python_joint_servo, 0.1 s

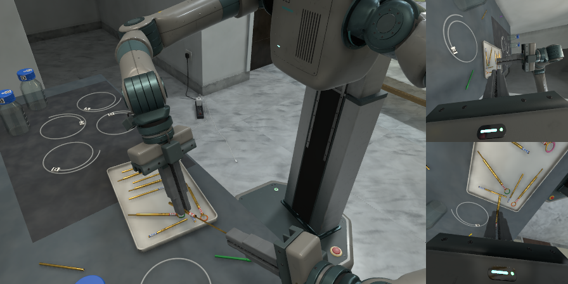R joints 78 0 -83 80 -94 76 -27, 570 201 890, -9 33 -94, -97 -25 0, 6. L joints 23 76 -37 98 148 -57 -1, 531 354 936, 24 -91 -34, 9 -33 94, 3. Torso joints 690. Base. Camera 736 648 1425, -38 -70 -61, -88 48 0
right.servo_j([1.357, 0.008, -1.455, 1.397, -1.648, 1.329, -0.474])
right.gripper.move(0.006)
left.servo_j([0.404, 1.326, -0.653, 1.711, 2.591, -0.991, -0.013])
left.gripper.move(0.003)
torso.move(0.690)
base.move(0.000, 0.000, 0.000)

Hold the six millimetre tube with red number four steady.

right.gripper.move(0.000)
left.servo_j([0.446, 1.267, -0.699, 1.752, 2.517, -0.919, 0.047])
left.gripper.move(0.005)
